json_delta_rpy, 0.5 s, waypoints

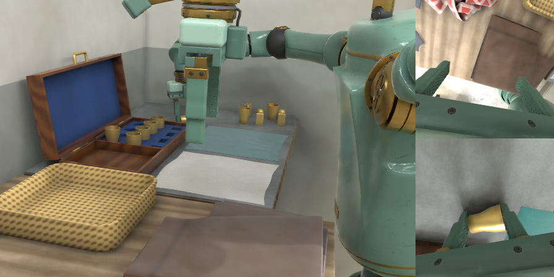R 569 -487 21, -9 -3 -100, -92 -37 9, 50. L 396 385 259, 0 0 -100, 0 -100 0, 110. Base. Camera 317 954 411, 12 -95 -29, -99 -14 5

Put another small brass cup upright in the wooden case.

{"right": {"position": {"x": 2.0, "y": -14.4, "z": 0.2}, "rotation": {"roll": 0.1, "pitch": 0.1, "yaw": 14.4}, "grip": 0.44}, "left": {"position": {"x": -0.1, "y": 0.3, "z": -0.1}}, "base": {"forward": 0.0, "left": 0.1, "turn_left": 0.0}}
